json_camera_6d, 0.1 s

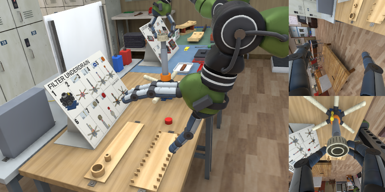R 85 -287 1140, 5 99 14, 98 -2 -22, 47, tips 0 -32 145, 12 33 147, -12 32 147. L 18 53 497, -75 49 44, 62 74 24, 126, tips 0 75 145, 12 -74 147, -12 -74 147. Base. Camera 590, -10 -89 -45
{"right": {"position": [0.085, -0.287, 1.140], "rotation": [0.212, -0.150, 0.966, 0.976, -0.017, -0.217], "gripper": 0.047, "thumb": [0.000, -0.032, 0.145], "index": [0.012, 0.033, 0.147], "middle": [-0.012, 0.032, 0.147]}, "left": {"position": [0.018, 0.053, 0.497], "rotation": [0.212, -0.459, 0.862, 0.623, 0.744, 0.243], "gripper": 0.126, "thumb": [0.000, 0.075, 0.145], "index": [0.012, -0.074, 0.147], "middle": [-0.012, -0.074, 0.147]}, "base": [0.000, 0.000, 0.000]}

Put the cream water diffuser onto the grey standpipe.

{"right": {"position": [0.087, -0.279, 1.144], "rotation": [0.212, -0.151, 0.965, 0.976, -0.017, -0.217], "gripper": 0.032, "thumb": [0.000, -0.007, 0.138], "index": [0.012, 0.012, 0.142], "middle": [-0.012, 0.011, 0.142]}, "left": {"position": [0.019, 0.054, 0.497], "rotation": [0.212, -0.460, 0.862, 0.623, 0.743, 0.244], "gripper": 0.126, "thumb": [0.000, 0.075, 0.145], "index": [0.012, -0.074, 0.147], "middle": [-0.012, -0.074, 0.147]}, "base": [0.000, 0.000, 0.000]}
